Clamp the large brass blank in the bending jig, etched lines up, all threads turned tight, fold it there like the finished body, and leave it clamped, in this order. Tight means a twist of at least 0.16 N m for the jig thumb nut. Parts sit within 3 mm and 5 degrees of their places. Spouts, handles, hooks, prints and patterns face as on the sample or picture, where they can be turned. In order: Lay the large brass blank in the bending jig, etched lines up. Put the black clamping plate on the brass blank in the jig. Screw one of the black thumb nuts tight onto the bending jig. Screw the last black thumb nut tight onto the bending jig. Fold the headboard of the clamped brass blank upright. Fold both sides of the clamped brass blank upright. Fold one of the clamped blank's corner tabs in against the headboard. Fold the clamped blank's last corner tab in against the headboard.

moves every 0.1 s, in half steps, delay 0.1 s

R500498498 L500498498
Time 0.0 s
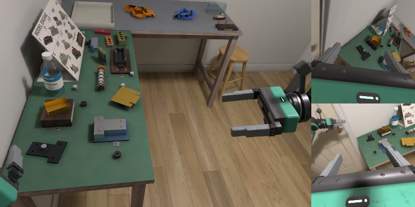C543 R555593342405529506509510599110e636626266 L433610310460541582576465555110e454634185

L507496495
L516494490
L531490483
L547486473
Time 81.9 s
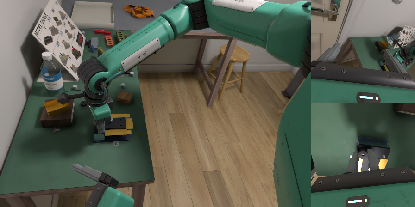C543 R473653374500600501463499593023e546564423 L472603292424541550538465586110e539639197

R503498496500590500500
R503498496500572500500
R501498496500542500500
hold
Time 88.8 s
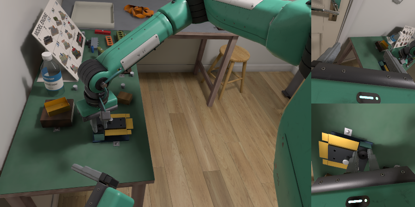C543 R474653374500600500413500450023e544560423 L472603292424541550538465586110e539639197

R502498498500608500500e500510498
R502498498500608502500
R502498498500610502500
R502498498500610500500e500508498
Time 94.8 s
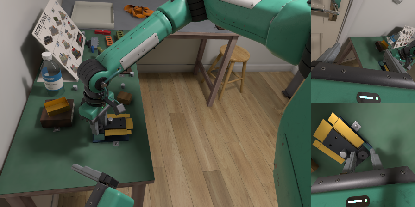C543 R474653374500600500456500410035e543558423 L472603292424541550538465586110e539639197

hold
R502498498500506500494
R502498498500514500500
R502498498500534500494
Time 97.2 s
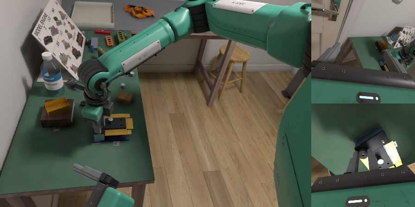C543 R474653374500600501524499597022e547567423 L472603292424541550538465586110e539639197

R500498498500580502500
R500498498500598502500
R503498496500606500500
R503498496500606500500
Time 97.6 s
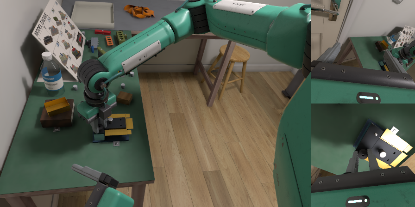C543 R474653374500600500572500570023e547568423 L472603292424541550538465586110e539640197

R500498498500606500500
R500498500500608500500e500508498
R502498498500606500500
R502498498500604500500
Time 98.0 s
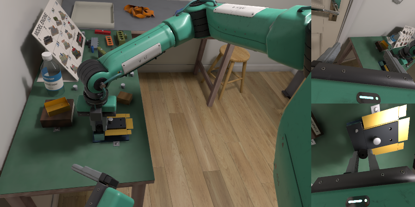C543 R474653374500600500600500498023e548571422 L472603292424541550538465586110e539640197

R502498498500590500500
R502498498500568500500
R502498498500540500500
hold
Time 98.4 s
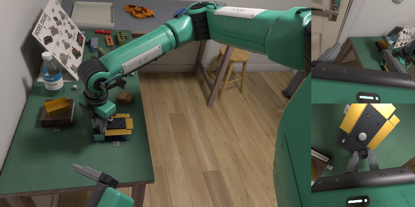C543 R473653374500600500579500438023e550574422 L472603292424541550538465586110e539640198

hold
R503498496500498500513
R503498496500490500500
R502498498500466500500
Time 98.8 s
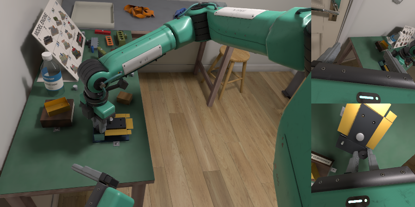C543 R474653374500600500575500434024e550574422 L472603292424541550538465586110e539640198

R500496498502442500500
R500496498502420500500e490484500
R500498498500402500500
R500498500500394500500
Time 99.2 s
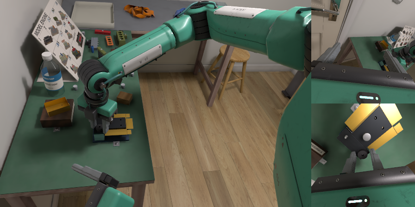C543 R474653374500600500595500469035e549572422 L472603292424541550538465586110e539640198

R502498498500394498500
R502496498500394500500
R502498498500392500500e492484501
R500498498502392500500
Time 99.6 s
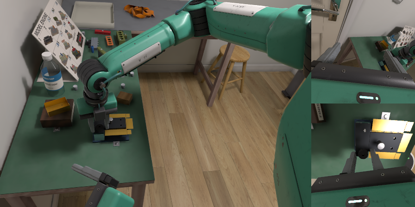C543 R474653374500600500588500547035e548570422 L472603292424541550538465586110e539640197

R500496498502392500500
R503498496500394500500
R500498498500394500500
R502498498500392500500e492484501
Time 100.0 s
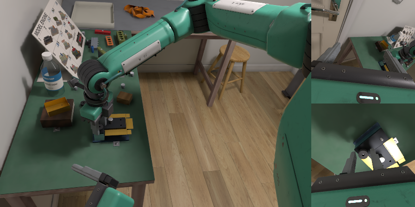C543 R474653374500600501526499597035e547567423 L472603292424541550538465586110e539639197

R502498498500392498500
R500496498500394500500
R500498498500394500500
R502498498500392500500
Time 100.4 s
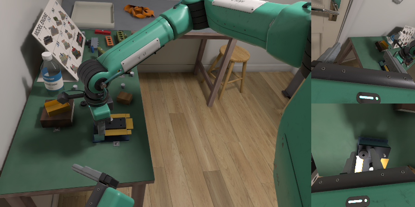C543 R474653374500600500448500585035e545564423 L472603292424541550538465586110e539640197

R502496498500392500500e490486498
R502498498500394500500
R500498498502394500500
R500498498502392500500
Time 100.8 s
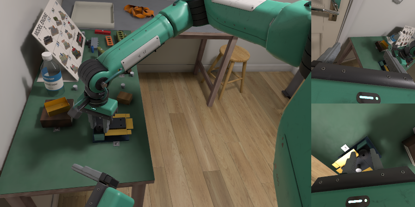C543 R474653374500600500402500521035e544562423 L472603292424541550538465586110e539640198

R500496498500392500500
R502498498500394498500e488486496
R502498498500396498500
R500496498500410500500
